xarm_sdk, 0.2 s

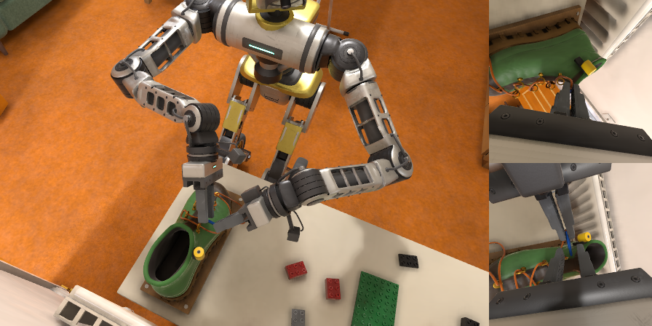R 573 80 195, 67 37 -65, 69 1 72, 24. L 579 119 189, 54 -67 -51, 69 1 72, 5. Base. Camera 793 255 862, -48 -20 -85, -43 90 3
right.set_servo_cartesian([573.3, 79.5, 194.7, 131.8, -14.6, 106.6])
right.set_gripper_position(183)
left.set_servo_cartesian([578.7, 118.8, 188.7, 125.3, 28.0, 57.3])
left.set_gripper_position(35)
base.move(0.0, 0.0, 0.0)

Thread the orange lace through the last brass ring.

right.set_servo_cartesian([570.2, 71.1, 187.7, 131.8, -10.2, 102.1])
left.set_servo_cartesian([585.7, 120.2, 175.5, 122.2, 29.9, 52.3])
left.set_gripper_position(0)
